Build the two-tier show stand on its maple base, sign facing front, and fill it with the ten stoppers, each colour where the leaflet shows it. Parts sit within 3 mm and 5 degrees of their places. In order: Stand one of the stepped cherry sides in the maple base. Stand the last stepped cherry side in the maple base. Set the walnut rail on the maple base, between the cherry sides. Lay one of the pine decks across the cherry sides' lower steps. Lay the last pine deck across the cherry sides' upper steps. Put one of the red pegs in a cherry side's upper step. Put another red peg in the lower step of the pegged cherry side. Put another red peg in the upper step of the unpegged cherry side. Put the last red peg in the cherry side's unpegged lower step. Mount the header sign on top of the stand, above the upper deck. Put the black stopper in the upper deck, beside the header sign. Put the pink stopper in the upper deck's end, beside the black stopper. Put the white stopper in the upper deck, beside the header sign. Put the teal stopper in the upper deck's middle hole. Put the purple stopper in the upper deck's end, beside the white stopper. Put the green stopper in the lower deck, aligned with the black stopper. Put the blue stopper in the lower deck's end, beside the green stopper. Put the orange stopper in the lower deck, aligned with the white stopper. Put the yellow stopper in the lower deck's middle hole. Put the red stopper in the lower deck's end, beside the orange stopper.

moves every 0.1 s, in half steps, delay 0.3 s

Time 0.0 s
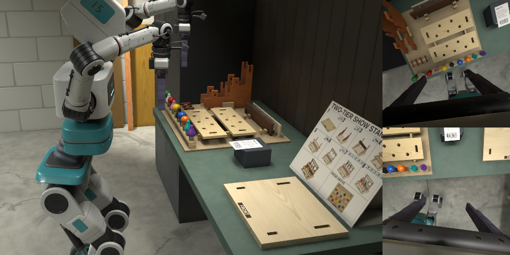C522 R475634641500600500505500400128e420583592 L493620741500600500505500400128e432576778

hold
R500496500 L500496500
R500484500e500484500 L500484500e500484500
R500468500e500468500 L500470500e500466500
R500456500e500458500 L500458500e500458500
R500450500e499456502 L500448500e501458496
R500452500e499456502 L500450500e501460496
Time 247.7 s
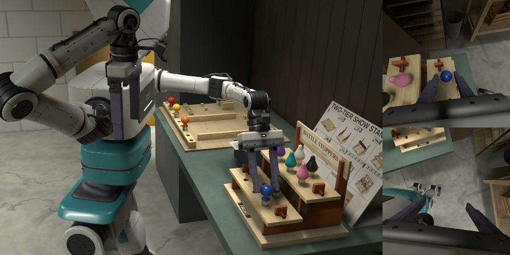C522 R462607511500600500484500401128e407575475 L558664535511587452403499476050e529616639

L477502604505500503500e499498593
L475506604505500503500
L476508606505502503500
L473510605507502503500
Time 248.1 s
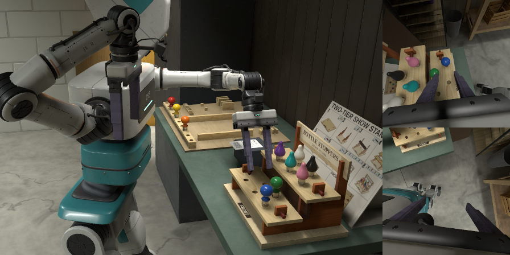C522 R462607511500600500484500401128e407575475 L555654550512587453403500475050e530613656

L473508605507500503500
L471508603
L469510604505500503500e459502588
L469508604507500503500e453498587
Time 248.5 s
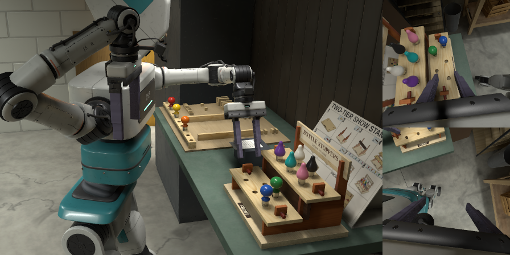C522 R462607512500600500484500401128e407575475 L550655574511589456403500475050e527615677

L469508604507500503500e447500580
L467508602507500503500e440502578
L465508603505500503500e429500581
L465508603505500503500e421496574
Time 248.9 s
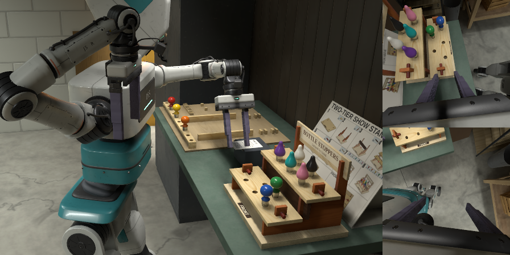C522 R462607512500600500483500401128e407575475 L542657599511591459403500475050e518615697

L464508601505502503500
L462508601505502503500
L462508601507500503500
L462506599
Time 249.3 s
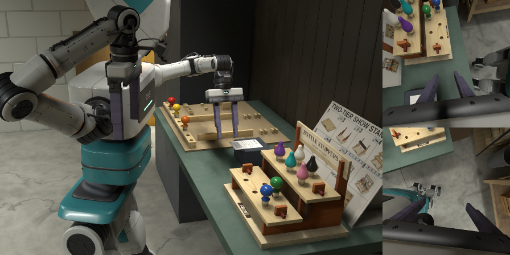C522 R462607512500600500484500401128e407575475 L535658622510592462403500474050e502616715

L460508600505500503500
L457508598507500503500
L457506598e389490518
L457506598504500501500
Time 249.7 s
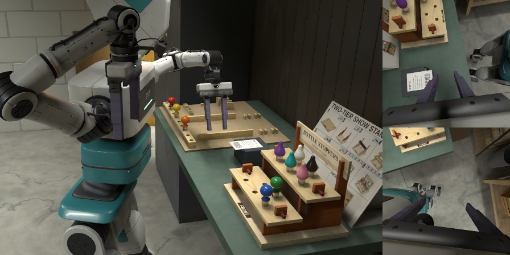C522 R462607512500600500484500401128e407575474 L526660644509593465403500475050e479614728

L457506596506500501500
L455508595507500503500
L455508595505500503500
L453506595505500503500
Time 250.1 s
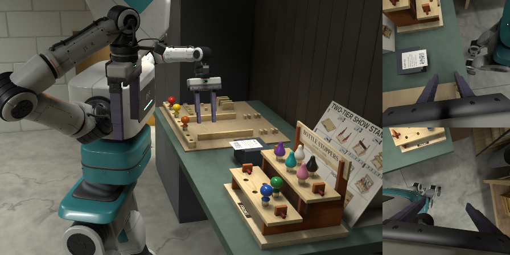C522 R462607511500600500484500401128e407575475 L517661666509594468403500475050e452611733

L451506596507500503500e421502478
L453508595509498502500e433506477
L458512584
L466518564
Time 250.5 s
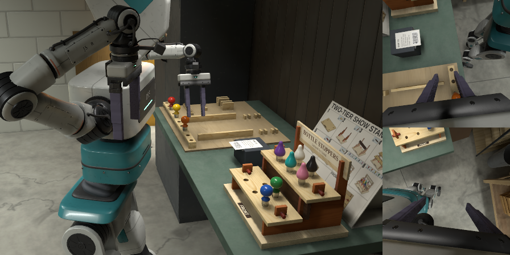C522 R462607512500600500484500401128e407575475 L506663688507595471403500475050e430609729

L478518538
L492508516
hold
hold
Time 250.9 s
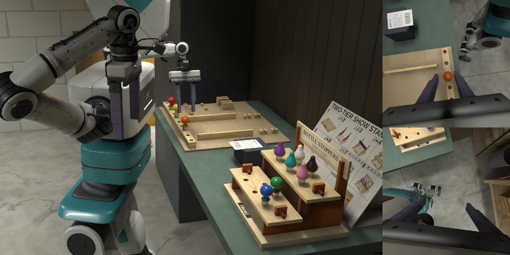C522 R462607512500600500484500401128e407575475 L497665706507596474403500474050e417609724

hold
hold
L501522494
L503544487
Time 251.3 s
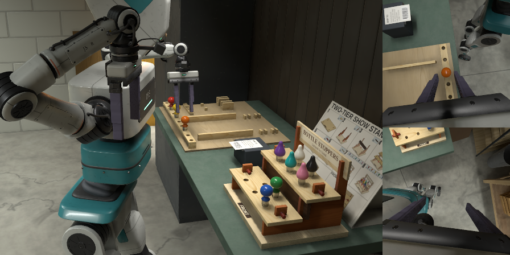C522 R462607511500600500484500401128e407575475 L496666708507596475403500474050e416609724

L505550486
L503544487
L501524494
L500506498
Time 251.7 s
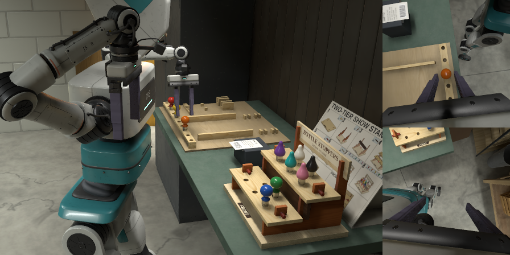C522 R462607511500600500484500401128e407575475 L496671706507597475403500474050e416609724

hold
hold
L500500500500500500460
L500500500500500500460
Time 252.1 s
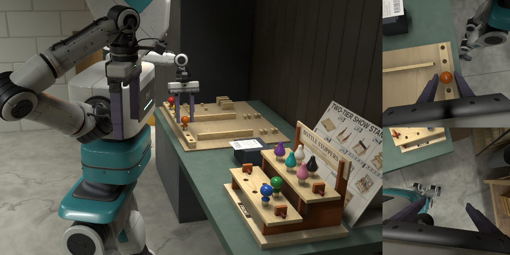C522 R462607511500600500484500401128e407575475 L496677705507597475403500474050e417609724

L500500500500500500460
L500500500500500500460
L500500500500500500490
L500500500500500500490
L500496500500500500490
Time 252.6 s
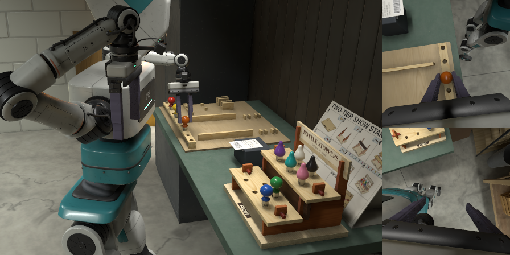C522 R462607512500600500484500401128e407575475 L496677705507597475403500474036e417609724

L500470500
L503442497e507500503
L514428480500494500500e516502508
L530428460500488500500e535498516
L546450436500482500500
L559476418498478500500
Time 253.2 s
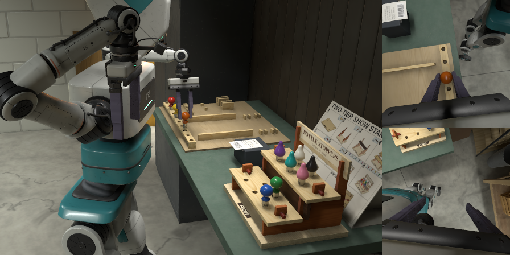C522 R462607512500600500484500401128e407575475 L497671704507597475403500474036e417609724

L561488412498476500500
L561490410498474500500
L558488408498474499500
L558488408500474498500
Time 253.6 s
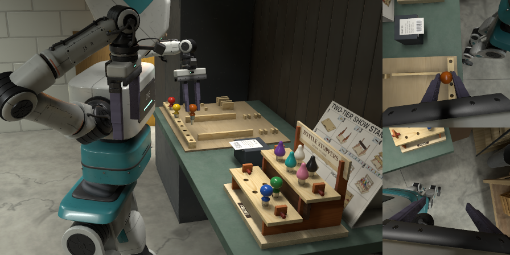C522 R462607511500600500484500401128e407575475 L506659691510597477408500461036e429608729

L556490409500474500500
L554490407498474500500
L552488408498474499500
L552488406500474498500e638520451
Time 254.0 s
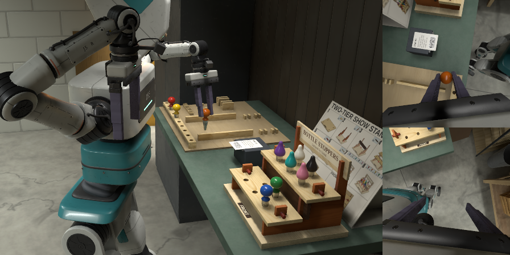C522 R462607512500600500484500401128e407575475 L519657671514597479417500444036e454609733

L551490404500474498500e631510436
L549490404498472500500e618502425
L545488405498472500500
L543488404500474498500
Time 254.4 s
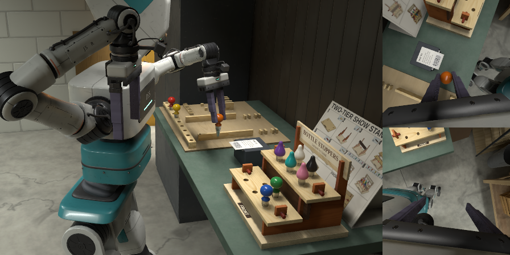C522 R462607512500600500484500401128e407575475 L531655651518597483430500429036e487615725

L543490404500476498500
L543488402498474499500
L541488402498474499500e554464405
L539490403500474498500e543458405
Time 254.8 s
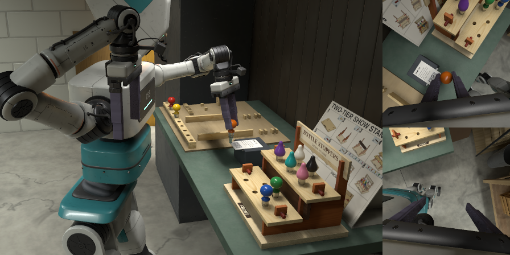C522 R462607512500600499484500401128e407575475 L542652629521597487446500416036e511615706

L536488401498474499500e537472397
L536490399498476499500e529482397
L534498400498476499500e520486395
L534506400498474499500e512488392
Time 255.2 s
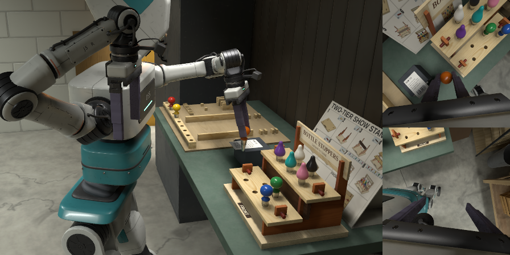C522 R462607512500600499484500401128e407575475 L551650608524597492464501407036e525609684

L530520402500476498500e503494392
L528532409500478498500
L522536427498482499500
L514534447498488499500
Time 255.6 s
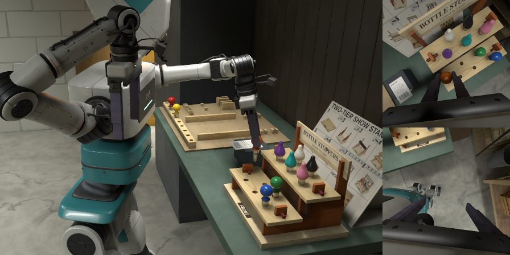C522 R462607512500600499484500401128e407575475 L559650585525597496484500401036e530605659

L508520473498494499500
L504506493
hold
hold
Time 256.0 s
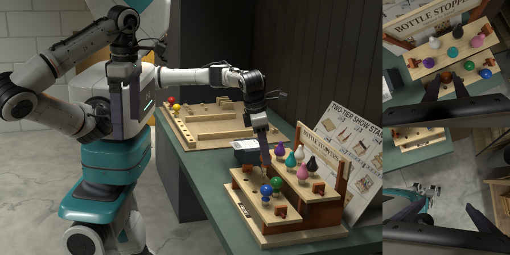C522 R462607511500600500484500401128e407575475 L563657569525597501498501400036e529607640

L500508500500500502500
L500518500501500504500
L500526500
L500530500
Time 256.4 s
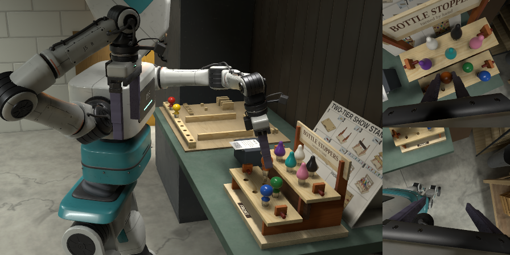C522 R462607512500600500484500401128e407575475 L564658568526597500499500400036e528607639

L500526500
L500520500
L500512500
L500506500
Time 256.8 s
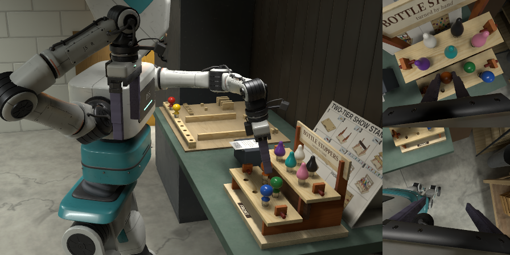C522 R462607512500600500484500401128e407575475 L564663568524597500499501400036e529610639

hold
hold
hold
L499500502500500500514
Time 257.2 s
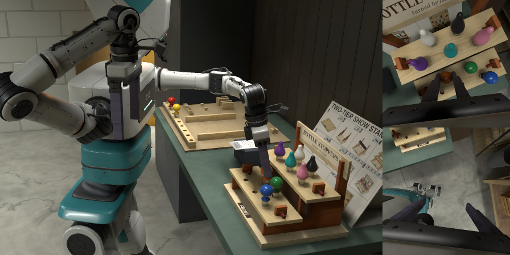C522 R462607511500600500484500401128e407575475 L564666567524597500499500400036e529612639

hold
hold
L500500500
hold
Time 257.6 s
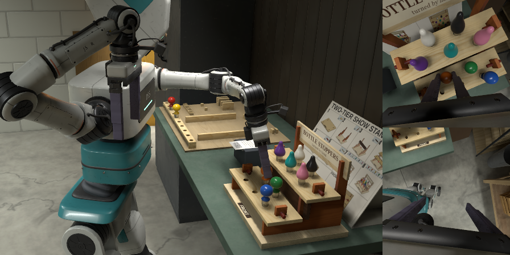C522 R462607511500600500484500401128e407575475 L564666568525597500499500400036e529612640

hold
L496484501
L491458504
L483444525500504500500e503470530
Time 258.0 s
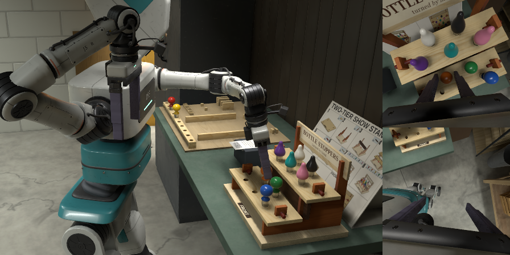C522 R462607512500600500484500401128e407575475 L564666568524597500499500400050e529612640

L476450557500512500500e508476568
L473470586500518500500e508492597
L472492599500520502500
L471502603500520502500
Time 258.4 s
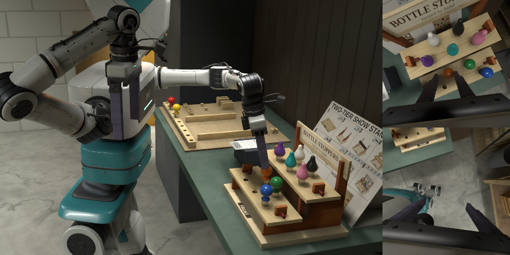C522 R462607511500600500484500401128e407575475 L561657571525597499496500400050e529608642

L469506604500520502500
L469508604500520502500
L469508604502520501500
L467508602502520501500e457506605
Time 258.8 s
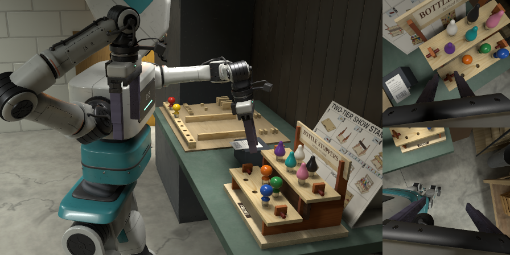C522 R462607511500600500484500401128e407575475 L555655593525597495481499402050e530609666

L464508601502520501500
L465506603500520502500
L465506603500520502500
L462508601502520501500
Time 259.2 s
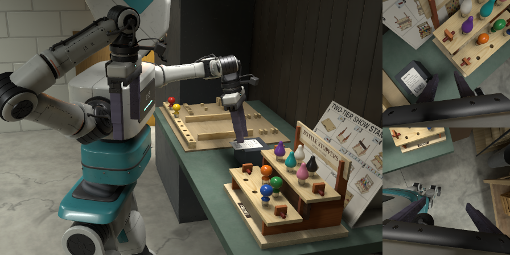C522 R462607511500600500484500401128e407575475 L548657616524597491466500406050e522612690

L462508599502520501500
L462506601500520502500
L460506600500520502500
L460506600502520501500
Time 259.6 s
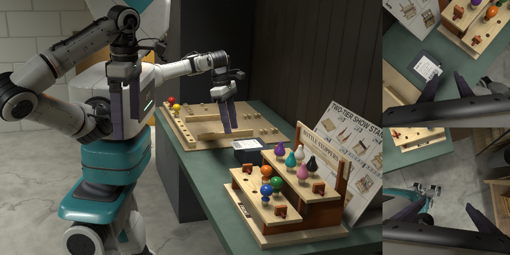C522 R462607512500600500484500401128e407575475 L539658638522597488452500412050e505615713

L459506598502522500500
L457504598500522500500
L456506599500520502500
L456506599500520502500
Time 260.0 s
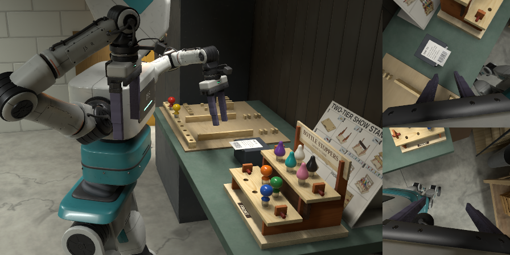C522 R462607512500600500484500401128e407575475 L531659661520597484438500421050e478614729

L455506597502520500500e392498495
L455506597502520500500e405502488
L453506597502520500500e418502482
L451506598502520501500
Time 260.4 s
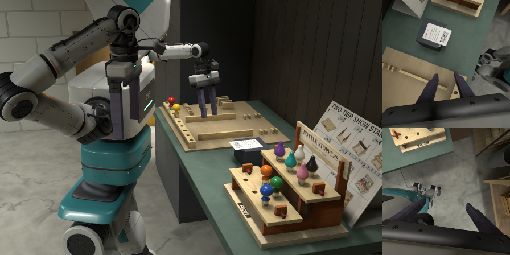C522 R462607512500600500484500401128e407575475 L521660683517597481427500432050e448610733

L453504595500522500500
L451506596500522500500
L448506594502520501500
L448506594502520501500
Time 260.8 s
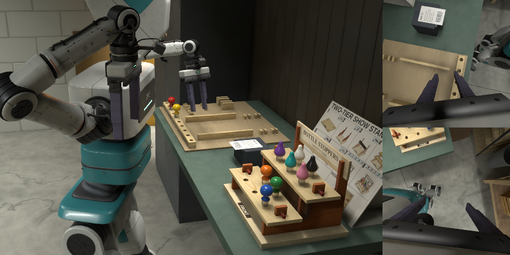C522 R462607511500600500484500401128e407575475 L510662704514597478417500444050e429611729

L448506594502520501500e482508492
L448506594502520500500
L446508593502520500500
L451512581502520501500
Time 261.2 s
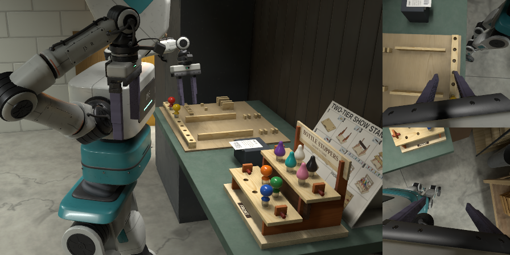C522 R462607511500600500484500401128e407575475 L498663725511596476409499458050e419611725

L461518563502516501500e500484500
L477516540502510501500e500474498
L490508519
hold
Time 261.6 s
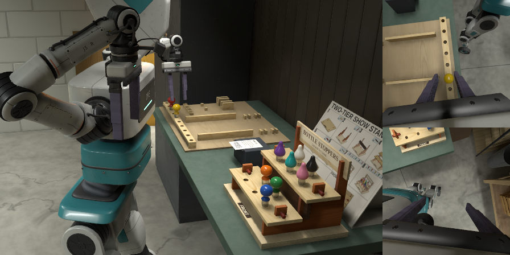C522 R462607512500600500484500401128e407575475 L488664742508596474405500470050e417612724

hold
L502500500
hold
hold
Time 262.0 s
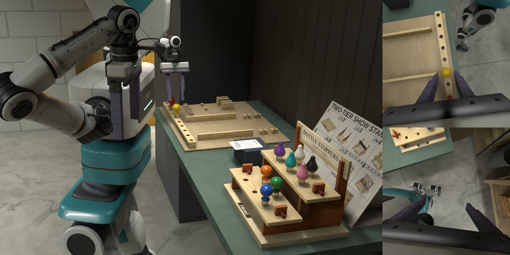C522 R462607511500600500484500401128e407575475 L485667748506597475403500474050e418609724

L502500500
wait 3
L503522493
L503544487
L503550485
